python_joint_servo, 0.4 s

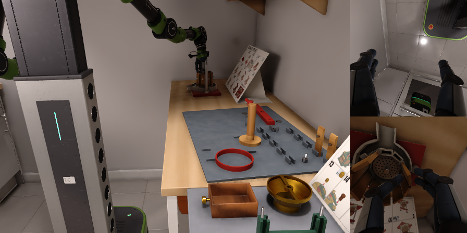R joints 34 47 42 -21 -102 -54, 608 -586 999, 26 6 -96, 91 33 26, 22, tips 0 -19 145, 12 19 146, -12 19 147. L joints 0 -43 129 0 -108 0, 191 220 915, 30 0 -95, -95 0 -30, 126, tips 0 75 145, 12 -74 147, -12 -74 147. Torso joints 770. Base. Camera -1072 -479 1339, 93 4 -36, 3 -100 -4
right.servo_j([0.586, 0.815, 0.726, -0.368, -1.772, -0.950])
right.gripper.move(0.022)
right.move_thumb(0.000, -0.019, 0.145)
right.move_index(0.012, 0.019, 0.146)
right.move_middle(-0.012, 0.019, 0.147)
left.servo_j([-0.005, -0.750, 2.249, -0.001, -1.893, 0.003])
left.gripper.move(0.126)
left.move_thumb(0.000, 0.075, 0.145)
left.move_index(0.012, -0.074, 0.147)
left.move_middle(-0.012, -0.074, 0.147)
torso.move(0.770)
base.move(0.000, 0.000, 0.000)

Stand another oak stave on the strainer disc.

right.servo_j([0.590, 0.719, 0.991, -0.338, -1.907, -0.830])
right.move_thumb(0.000, -0.020, 0.145)
right.move_index(0.012, 0.020, 0.146)
right.move_middle(-0.012, 0.020, 0.146)
left.servo_j([-0.004, -0.751, 2.249, -0.001, -1.892, 0.001])
